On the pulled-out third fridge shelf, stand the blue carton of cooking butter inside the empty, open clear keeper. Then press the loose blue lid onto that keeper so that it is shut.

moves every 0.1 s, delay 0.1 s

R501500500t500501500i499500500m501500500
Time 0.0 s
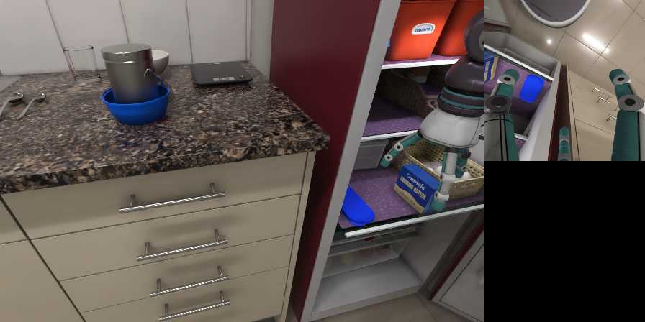C534 R578569341500600500403500476119t500431623i559534623m441534623e623488313

R502502503501501501500t500512500i490494500m510494500
R504505508502503503500
R507509515504505506500t500510499i491495499m509495499
R510514521506507508500t500506499i491495499m509495499
R512518526507509510500t500506500i490494500m510494500
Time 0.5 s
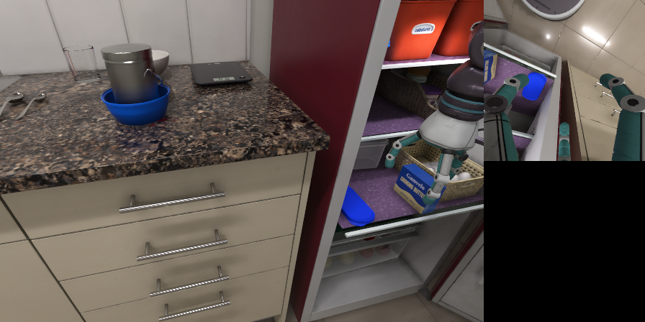C534 R580573347493600506402494483094t500445623i546527623m454527623e626488315

R514520530509510511500t500505500i491495500m509495500
R515521533510511512500t500506500i495497500m505497500
R515522534510511512500t500507500i497498500m503498500
R515522534510511511500t500500501i494496500m506496500
R516522534510511511500t500512500i478488496m522488496
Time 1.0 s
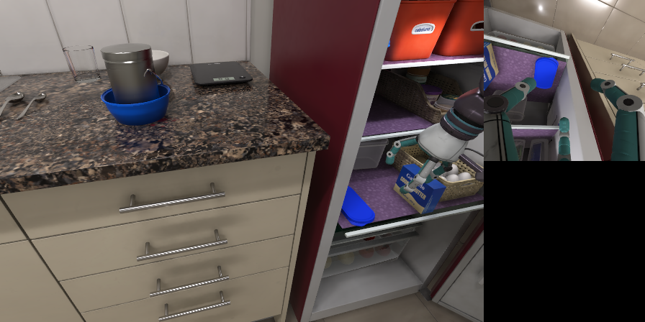C534 R586585364475593525403474500074t500453623i537521623m463521623e628489322

R516522534511511511500t500503500i501500500m499500500
R516522534511511511500t500504499i499500500m501500500
R515522534511511511500t500497500i511506501m489506501
R515523534512511511500
R515523534512511511500
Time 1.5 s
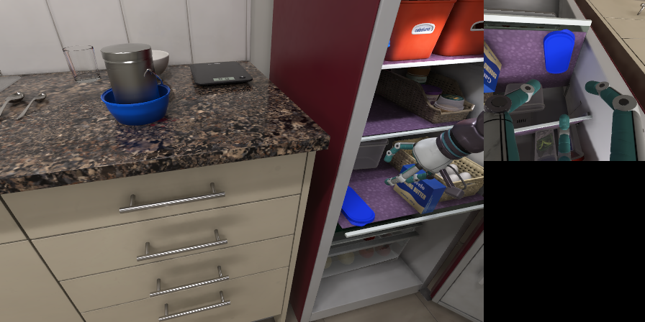C534 R592597383465580549412454512069t500457623i535520623m465520623e626499336

R515523534512510510500
R515524536512510510500
R515524537512510511500
R515522541512510510500
R515520546512509508500
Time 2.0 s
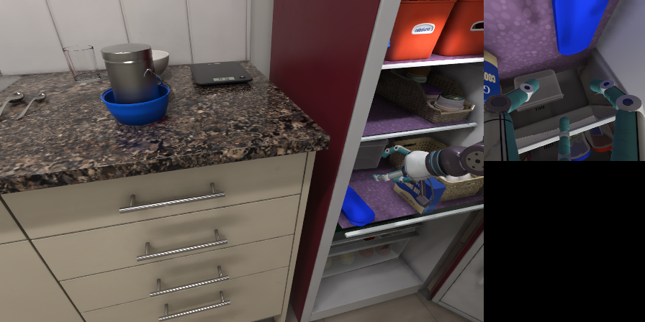C534 R599609403463560571425435515073t500457623i537522623m463522623e626519352

R513517550511508506500
R511513552510506504500
R510507551508505502500
R508504547506504500500
R506502538504502499500
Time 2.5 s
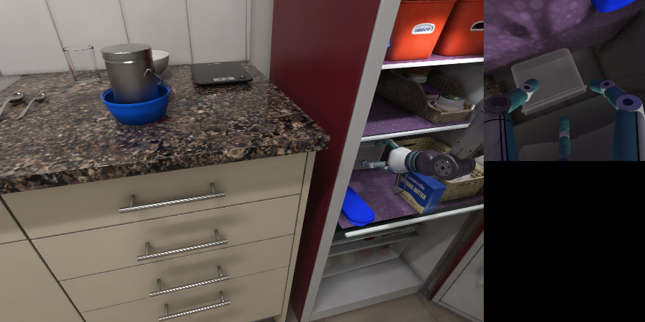C534 R603615430468545583431429512073t500457623i537522623m463522623e631537360

R504500527503501499500
R503499516502501500500
hold
hold
hold
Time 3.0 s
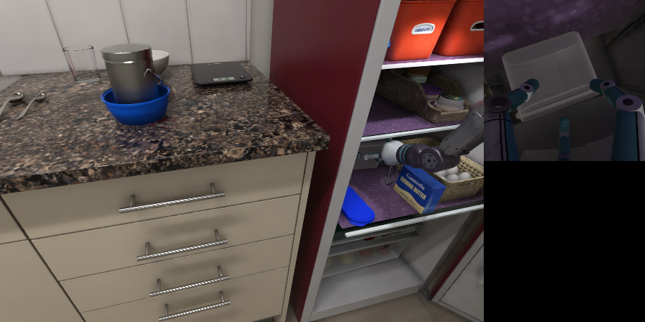C534 R604615438470543585431429511073t500457623i537522623m463522623e633541362

hold
hold
R502499499
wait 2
R501499501t500501500i499499500m501499500
R500500504499502503500t500505500i496497500m504497500
R499502507498503506500
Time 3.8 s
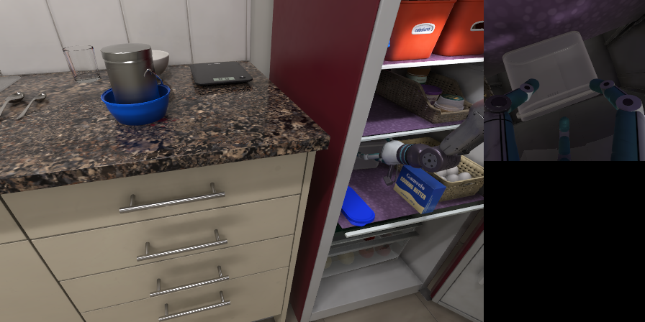C534 R604615439470543585432428512070t500458624i536521623m464521623e633542362

R499504508498502504500t500505500i496497500m504497500
R500505507498500500500t500505500i496498500m504498500
R500506505498499497500t500505500i496498500m504498500
R501506503497499497500t500506500i496498500m504498500
R501505501497499497500t500506500i496498500m504498500
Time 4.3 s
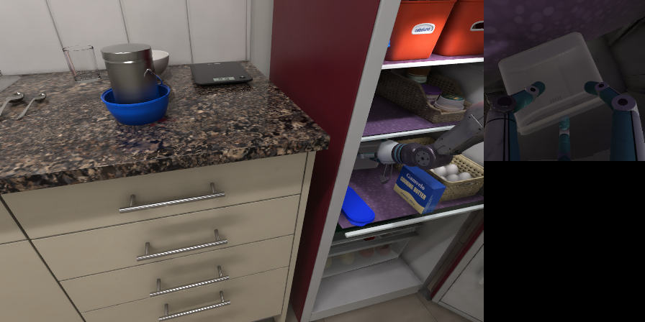C534 R604619442471547584432428516055t500466624i530518623m470518623e633546362

R501504500498499497500t500506500i496498500m504498500
R501502498498498496500t500506500i496498500m504498500
R501500496498498495500t500506500i496498500m504498500
R502500493498497495500t500506500i496498500m504498500
R502500491498497494500t500506500i496498500m504498500
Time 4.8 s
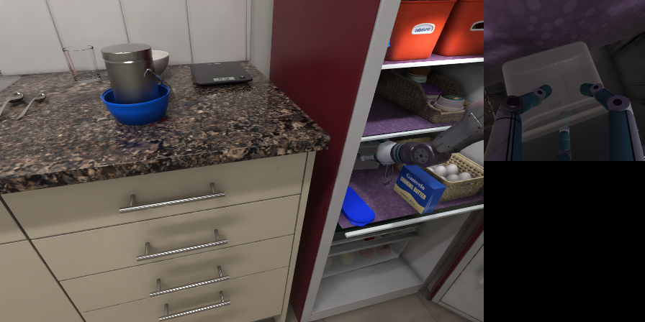C534 R604620441472552580426435516041t500476624i525514623m475515623e633544362

R502501489497496493500t500506500i496498500m501500500
R502502488496496492500t500506500i496498500
R502502489495496493500t500506500i496498500m499501500
R502503489493496493500t500506500i496498500
R502504490492497493500t500506500i496498500
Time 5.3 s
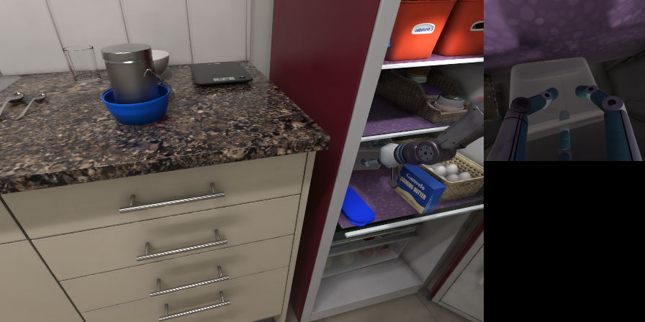C534 R605622435473562573417447515030t500485624i519511623m475514623e632539361

R502504491492497494500t500506500i496498500
R502503493493498495500t500506500i496498500
R502502494493498496500t500506500i496498500
R501502495494499497500t500506499i496497500
R501501495495499498500i496497500
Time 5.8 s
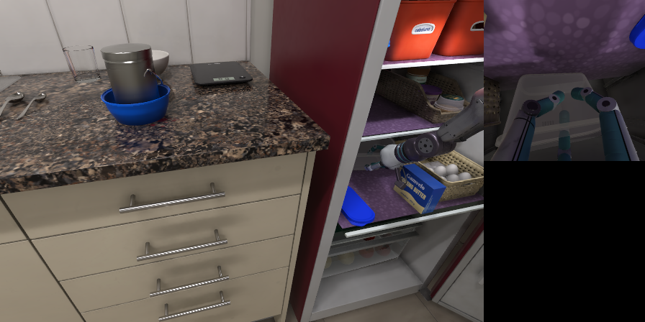C534 R605624431477574563412456518020t500495624i514508623m475515623e632537361

R501501496496499498500i496497500
Rt500501500i495497500
Ri495497500
Ri495497500
Ri495497500
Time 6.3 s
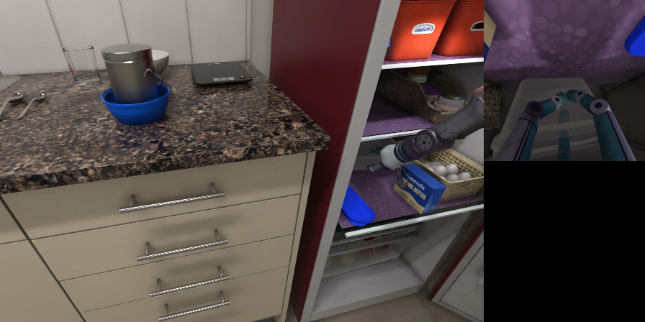C534 R605625430477576561411459519014t500497623i508505624m475515623e632537361

Ri494497499
Rt500504498i494497496m505497499
Rt500501500i495497499m504498500
Ri496498499m504498500
Rm504498501
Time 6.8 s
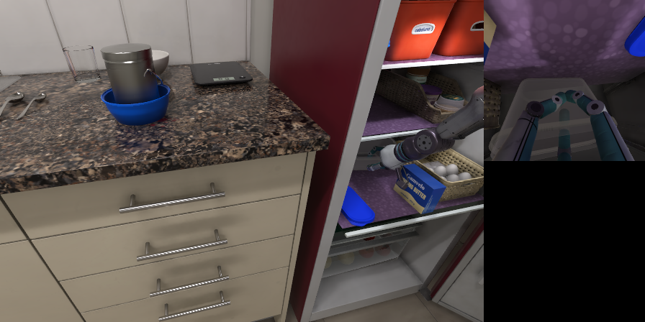C534 R605625430477576561411459519011t500496624i507504625m478512623e632537361

Rm504498500
Rm505497500
Rm505497500
Rm505497500
Rm505497500
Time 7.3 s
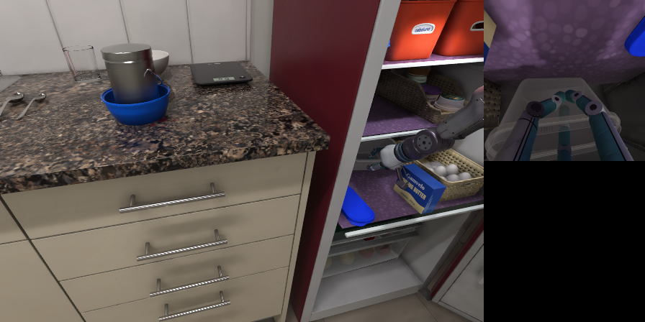C534 R605625430477576561411459519006t500496624i506504625m485509624e632537361

Rm505497500
Rm505497500
Rm505497500
R502499498t500502499m502499499
R501498496499498499500t500507496i490494494m506496496
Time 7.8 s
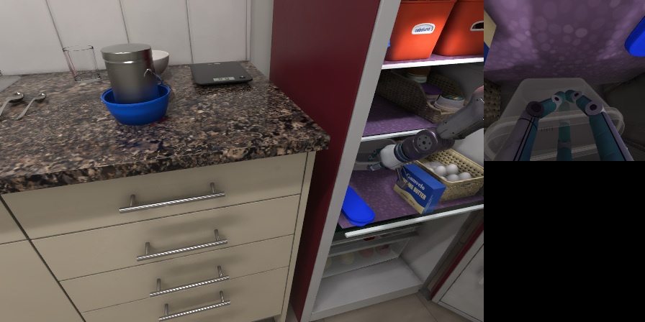C534 R605625429478576561411459519002t500496624i506504625m490506624e632537360

R501496493499496497500t500511494i485491490m511493493
R501494490499495496500t500514492i481489487m515491490
R501492488498493494500t500513492i482490487m514492491
R502491486498491492500
R503490486497489491500
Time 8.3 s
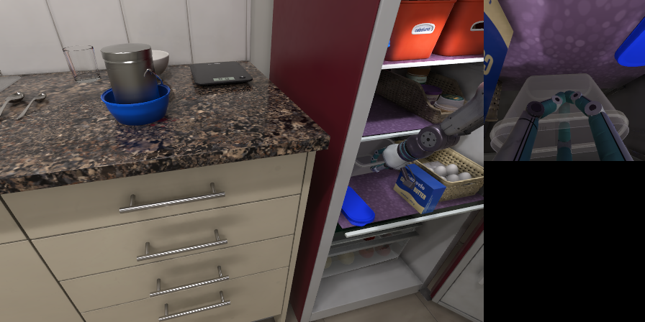C534 R606622424479580556406468509000t500497623i505503624m491505623e632531359

R503489486496488490500
R504489487496487490500
R505490487495487490500
R506491489495486490500
R506492490495486490500
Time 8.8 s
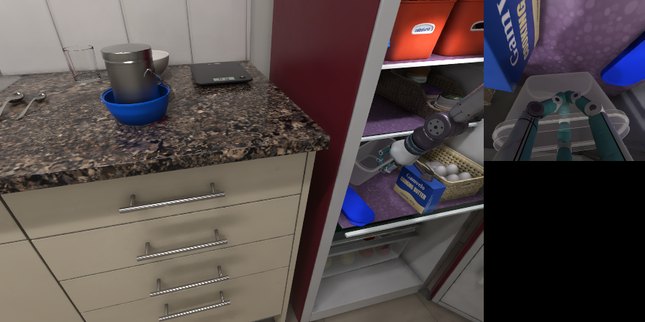C534 R608617417483588545402487487000t500497623i505503624m491505623e632523356

R506493491494486490500
R506493493494486491500
R507494493494486491500
R507494493494485492500
R506495494494485492500
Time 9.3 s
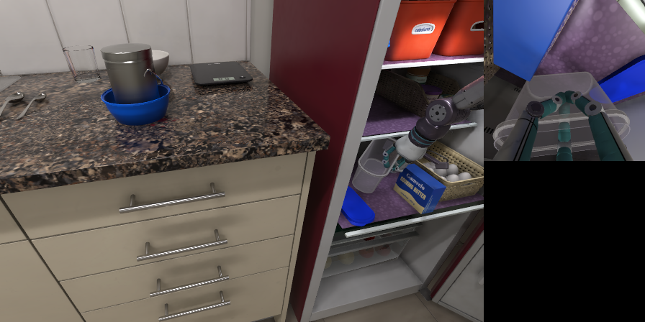C534 R611614412489595530408501462000t500497623i505503624m491505623e633521356

R506496495494485493500
R507497495493485493500
R506498495493485494500
R506499495493485494500
R506499495493485495500
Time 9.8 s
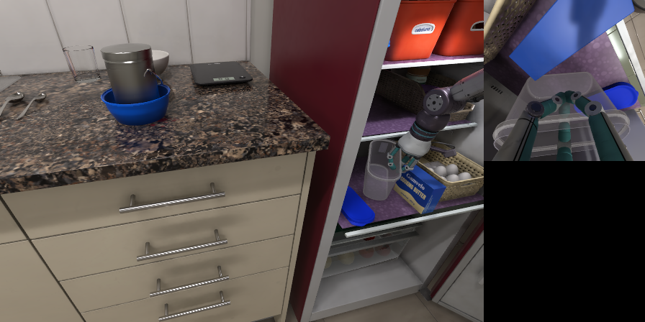C534 R614613409494599516423506437000t500497623i505503624m491505623e634523357

R505499495493484495500
R504501495493484496500
R504502496493484497500
R504502496493484497500
R503503495493484498500
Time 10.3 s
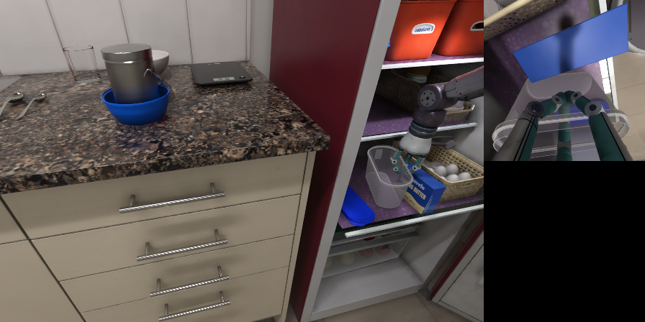C534 R616614407500600501446501416000t500497623i505503624m491505623e634528359

R502503495493484498500
R502503496493484499500
R502504496494486499500
R501505496495488500500
R501505496496490500500
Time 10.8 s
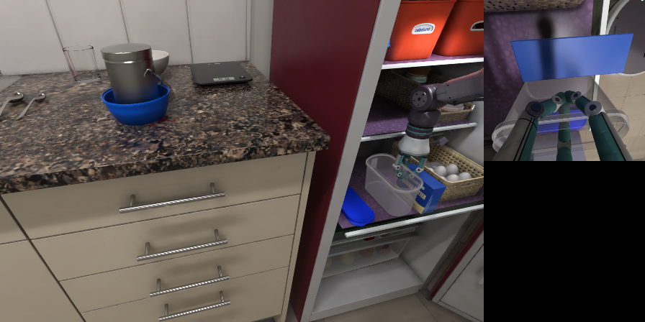C534 R617616404504599490471491405000t500497623i505503624m491505623e633536361

R501505497496492500500
R501504498497494500500
R500503498499496500500
hold
R501500499
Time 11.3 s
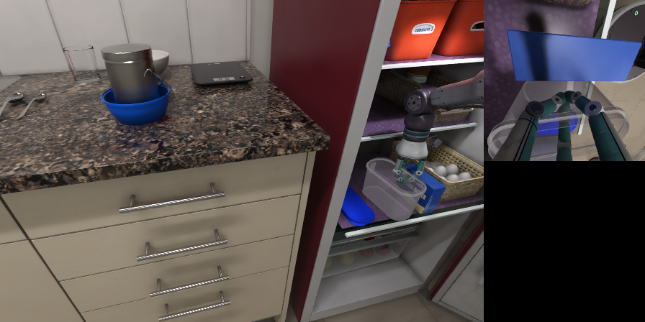C534 R617618403505599486480487403000t500497623i505503624m491505622e633540361

R501499500500500500500
hold
hold
R501499499500502500500
R500498500500504500500
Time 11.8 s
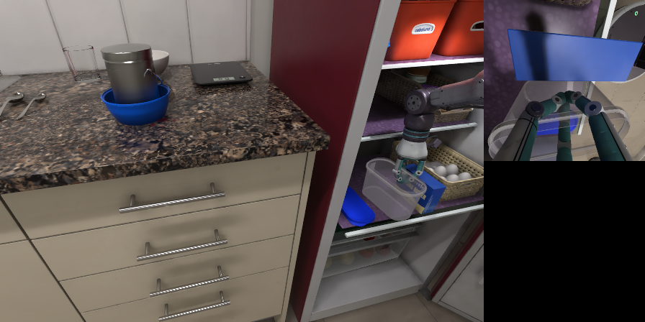C534 R617618403505599486480487403000t500497623i505503624m491505622e633540361

R500498500500505499500
R500499500500506499500
R500499500501505500500
R500499500501503500500
R500499500500502500500
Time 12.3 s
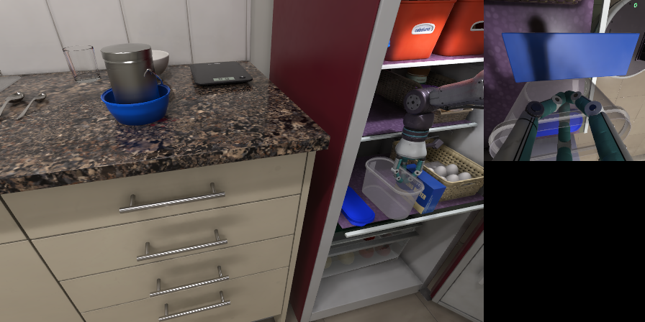C534 R616618404505599486471488405000t500497623i505503624m491505622e632540361

hold
hold
hold
R502499499t500507496i491495494m507496496
R503499499t500499500i499500500m501500500
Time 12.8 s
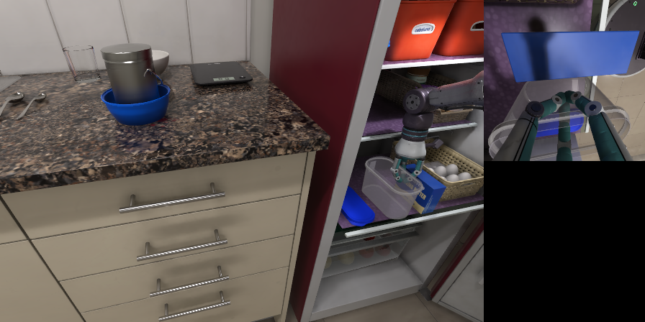C534 R616618404505599486470488405000t500496623i505503624m491505623e632541361

R503499500501500501500t500498500i502501500m498501500
R503498500t500496500i503502500m497502500
R504498499501500501500t500489500i509505499m491505500
R504498500t500481499i518510499m481511500
R503497500501500501500t500473500i526515499m473516500
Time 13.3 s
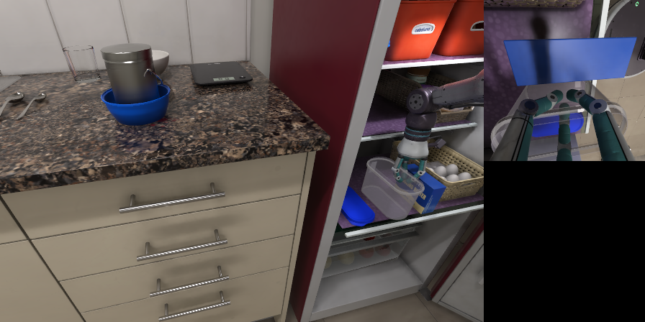C534 R618617404504599487470489405022t500484624i514508624m482510623e633538361

R503495500502500501500t500471499i525514499m476514500
R503493499503500501500m487507500
R502491499503500501500m496502499
R502488499503501501500t500496500
R502485499503502501500t500497500
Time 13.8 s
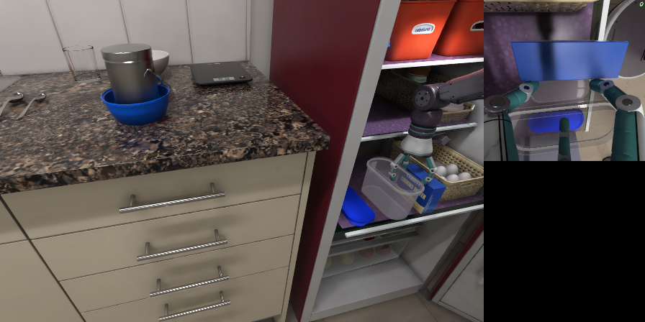C534 R618614404503600492470493405075t500456623i538522623m461522623e634531360

R502481499503505501500
R502480499503508501500t500499500
R503484499502510500500t500501500
R504489499501512500500
R506495498501515500500
